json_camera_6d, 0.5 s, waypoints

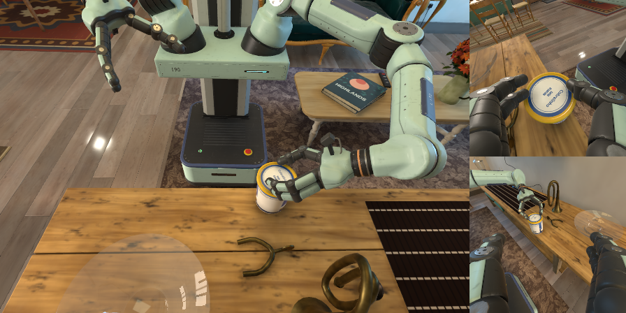R -207 -222 546, 62 78 7, -71 60 -37, 152, tips 0 -92 177, 15 90 178, -15 90 178. L 117 42 605, -81 15 57, 35 -65 68, 70, tips 0 46 174, 15 -46 177, -15 -48 176. Camera 653, 2 -62 -79
{"right": {"position": [-0.207, -0.222, 0.546], "rotation": [0.326, -0.184, -0.927, -0.710, 0.599, -0.369], "gripper": 0.152, "thumb": [0.000, -0.092, 0.177], "index": [0.015, 0.090, 0.178], "middle": [-0.015, 0.090, 0.178]}, "left": {"position": [0.117, 0.042, 0.605], "rotation": [-0.467, -0.748, -0.471, 0.354, -0.647, 0.676], "gripper": 0.070, "thumb": [0.000, 0.046, 0.174], "index": [0.015, -0.046, 0.177], "middle": [-0.015, -0.048, 0.176]}}

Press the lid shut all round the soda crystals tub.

{"right": {"position": [-0.207, -0.221, 0.545], "rotation": [0.327, -0.182, -0.927, -0.710, 0.600, -0.368], "gripper": 0.152, "thumb": [0.000, -0.092, 0.177], "index": [0.015, 0.090, 0.178], "middle": [-0.015, 0.090, 0.178]}, "left": {"position": [0.118, 0.038, 0.598], "rotation": [-0.519, -0.698, -0.494, 0.238, -0.672, 0.701], "gripper": 0.072, "thumb": [0.000, 0.049, 0.176], "index": [0.015, -0.046, 0.176], "middle": [-0.015, -0.046, 0.177]}}
